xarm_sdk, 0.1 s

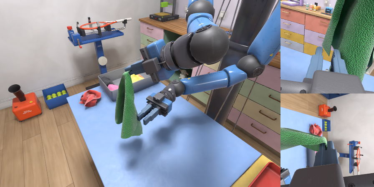R 652 45 381, 41 -78 -47, 14 -45 88, 2. L 634 77 185, 97 24 -6, 24 -97 0, 19. Base. Camera 850 402 607, -42 -66 -62, -83 56 -3
right.set_servo_cartesian([651.5, 45.1, 380.9, 118.1, -4.3, 25.5])
right.set_gripper_position(17)
left.set_servo_cartesian([634.1, 77.1, 184.9, 178.3, -86.8, 15.6])
left.set_gripper_position(175)
base.move(0.0, 0.0, 0.0)

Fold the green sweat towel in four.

right.set_servo_cartesian([651.3, 45.1, 381.2, 118.0, -4.4, 25.5])
right.set_gripper_position(2)
left.set_servo_cartesian([634.8, 80.0, 185.5, 178.3, -86.8, 12.6])
